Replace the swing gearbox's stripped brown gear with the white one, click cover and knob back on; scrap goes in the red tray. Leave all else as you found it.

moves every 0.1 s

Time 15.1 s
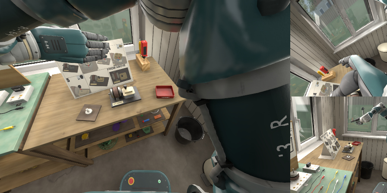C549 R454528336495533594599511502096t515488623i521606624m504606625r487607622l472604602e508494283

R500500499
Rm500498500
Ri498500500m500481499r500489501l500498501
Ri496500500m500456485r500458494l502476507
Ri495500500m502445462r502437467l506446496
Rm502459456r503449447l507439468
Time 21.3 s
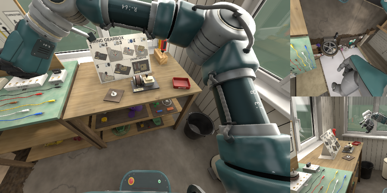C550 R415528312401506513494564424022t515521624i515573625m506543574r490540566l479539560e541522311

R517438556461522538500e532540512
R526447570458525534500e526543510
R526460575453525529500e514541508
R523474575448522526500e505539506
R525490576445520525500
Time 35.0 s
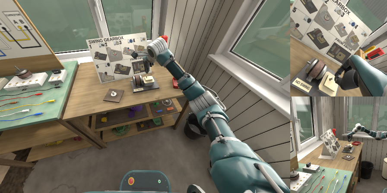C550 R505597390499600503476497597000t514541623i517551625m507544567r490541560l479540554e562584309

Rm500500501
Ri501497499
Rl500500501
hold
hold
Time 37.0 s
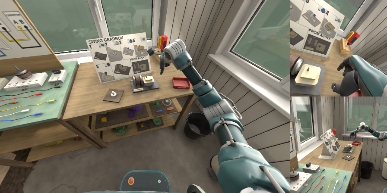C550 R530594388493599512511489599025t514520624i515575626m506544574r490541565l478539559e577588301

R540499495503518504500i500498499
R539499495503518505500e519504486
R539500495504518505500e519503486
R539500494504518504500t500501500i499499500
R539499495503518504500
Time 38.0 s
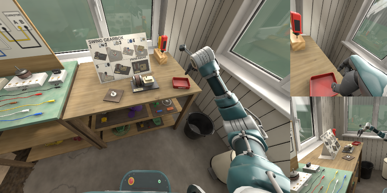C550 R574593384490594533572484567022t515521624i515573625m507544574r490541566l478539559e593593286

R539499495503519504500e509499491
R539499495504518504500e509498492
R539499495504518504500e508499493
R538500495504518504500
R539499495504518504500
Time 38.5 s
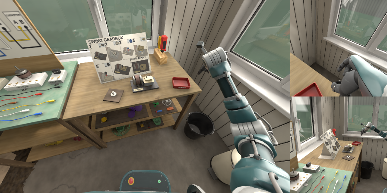C550 R596593382495591542592487538022t515521624i515573625m507544574r490541566l478539559e597593282

R538499495504518504500
R538498496504518504500
R537498496503518504500
R533499496503516504500
R527499496503513503500e502495501
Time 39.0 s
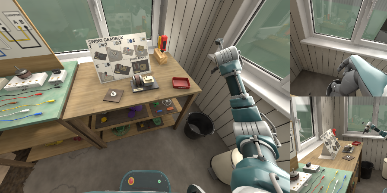C550 R617593380502588548600494506022t515521624i515573625m507544574r490541566l478539559e598592282

R518499497502509502500e502495500
R511498498501506501500
R506499498501504500500
R504499499
R502499499500501500500
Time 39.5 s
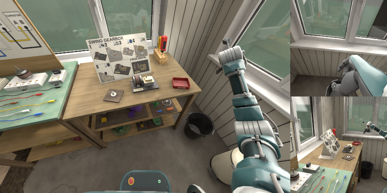C550 R623593379505587550600497495022t515521624i515573625m507544574r490541566l478539559e599591282

hold
hold
hold
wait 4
R499498498 B501499501
B503494504
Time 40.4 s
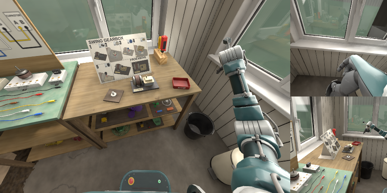C549 R624593379506587550600497495022t515521624i515573625m507544574r490541566l478539559e599591282

R499499499 B507488508
B512481512
B516476516
B519470521
B522466524
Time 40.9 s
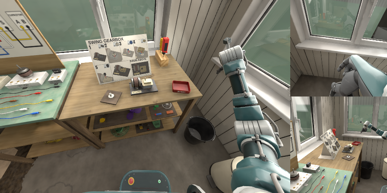C549 R624593379506587550600497495022t515521624i515573625m507544574r490541566l478539559e598591280

B525461527
B528458529
B530454532
B532452534
B533451535
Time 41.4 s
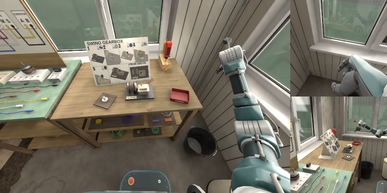C549 R624593379505587550600497495022t515521624i515573625m507544574r490541566l478539559e597591279

B533450535
B533449535
B533450535
B533451534
B531453533
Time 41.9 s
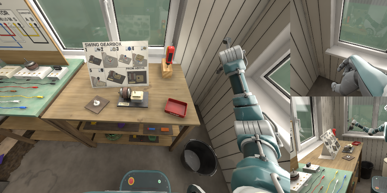C550 R623593379506587550600497495022t515521624i515573625m507544574r490541566l478539559e597591279

B529456531
B527460529
B524464526
B520468522
B517473518
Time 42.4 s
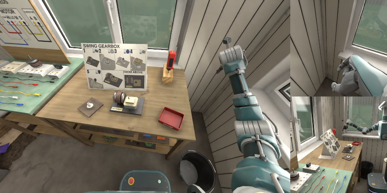C550 R623593379506587549600497495022t515521624i515573625m507544574r490541566l478539559e597591280

B514478515
R499499499 B510484511
B506490507
hold
hold
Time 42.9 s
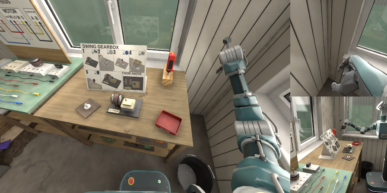C550 R623593379505587550600497495022t515521624i515573625m507544574r490541566l478539559e598591282

R499501498
R500511497499497499500
R502522496498494498500
R503531492496489497500
R503535488495485497500
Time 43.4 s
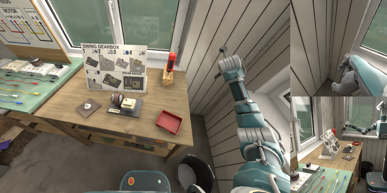C550 R624603377503589546600493507022t515521624i515573625m507544574r490541566l478539559e601594276

R503536486495482496500
R503537487495482496500
R503537488494483496500e513502473
R502537488494483496500e512499475
R500537488495482495500
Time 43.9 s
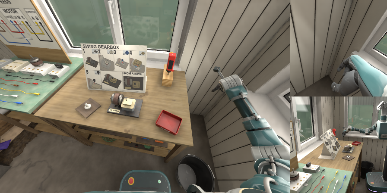C550 R626624370496593536591488540022t515521624i515573625m507544574r490541566l478539559e608597261

R499537488495482495500
R497537489494483496500
R496537489494483496500
R494537490495482496500
R494536490495483496500
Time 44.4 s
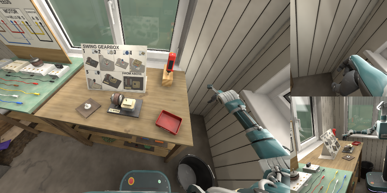C549 R624645365494597524571487569022t515521624i515573625m507544574r490541566l478539559e610598252

R492536490494483496500
R491536490494483495500
R489536491495482495500
R488537492495482496500
R488537492495483496500
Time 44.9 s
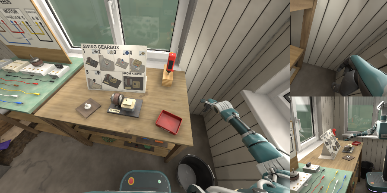C549 R619666360497599511544491589022t515521624i515573625m507544574r490541566l478539559e610600251

R488535492495484496500
R489529492495486497500
R491523494496489497500
R494515496498492498500
R496508497499495499500
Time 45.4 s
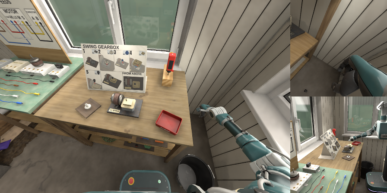C549 R615679357500600504524496597022t515521624i515573625m507544574r490541566l478539559e607602254

R498502498
hold
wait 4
R500500500
hold
R499499500
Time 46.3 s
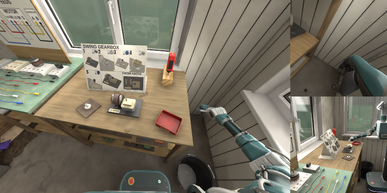C549 R615680357500600504523496597022t515521624i515573625m507544574r490541566l478539559e607602254

hold
hold
Re503496503
Re507488506
Re509482509
Re508480511
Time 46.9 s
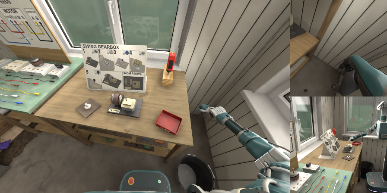C549 R615680357501600504523496597022t515521624i515573625m507544574r490541566l478539559e609597256

Re507480512
Re506481512
Re505482512
R499499499e503484512
Re502484512
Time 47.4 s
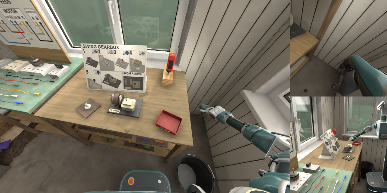C549 R615680357501600504523496597022t515521624i515573625m507544574r490541566l478539559e613588262

R500499498e502483513
Re501485513
Re499487514
Re498487514
Re498488513
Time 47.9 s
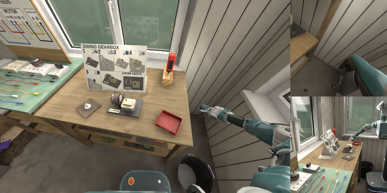C549 R615680357500600504523496597022t515521624i515573625m507544574r490541566l478539559e613579268

Re497488514
Re496488514
R499499499e496490512
Re496492511
Re495491512
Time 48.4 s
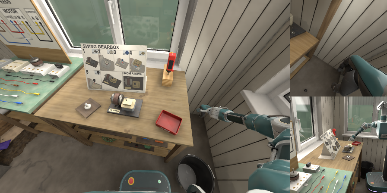C550 R615680357500600504523496597022t515521624i515573625m507544574r490541566l478539559e612573274

R499499499
Re495493511
hold
R499498500e494493511
Re494495511
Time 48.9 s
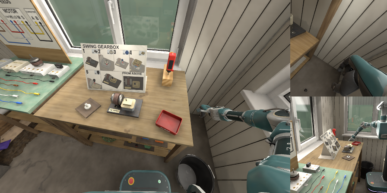C550 R615680357500600504523496597022t515521624i515573625m507544574r490541566l478539559e610569279

hold
hold
hold
hold
R500501499
R500504499e498505503
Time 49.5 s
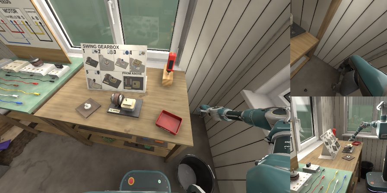C549 R615680357500600504523496597022t515521624i515573625m507544574r490541566l478539559e609568280

R499508499e498509503
R499511500e499513501
R500514499e500517500
R499517499e500521500
R499520499e499524500
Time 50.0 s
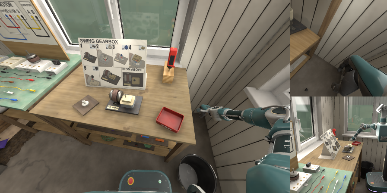C550 R615680357500600504523496597022t515521624i515573625m507544574r490541566l478539559e609566281

R500524499e498527500
R500524499500500499500e498527501
R499521499e499524500
R499517500e499521500
R499515500e500518500
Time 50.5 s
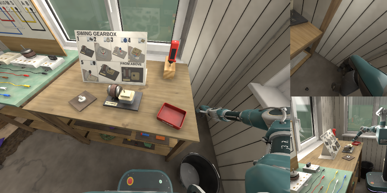C550 R615682357501600504523496597022t515521624i515573625m507544574r490541566l478539559e608569281

R499518500e500521501
R500520499e500523500
R499520499e500523500
R499520499e499523500
R499518499e499521500
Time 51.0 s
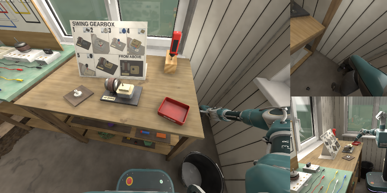C550 R615682357501600504523496597022t515521624i515573625m507544574r490541566l478539559e609568281

R499517500e499520500
R500517500e499521501
R500516499e500519501
R500518499e500521500
R499521500e499525500
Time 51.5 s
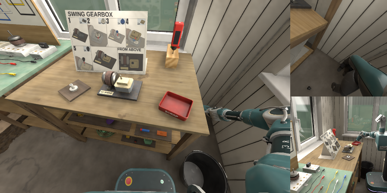C550 R615681357501600504523496597022t515521624i515573625m507544574r490541566l478539559e609568281

R499520500e499523500
R499519500e499522501
R500519499e500522500
R500520499e500523500
R500521500e499524500
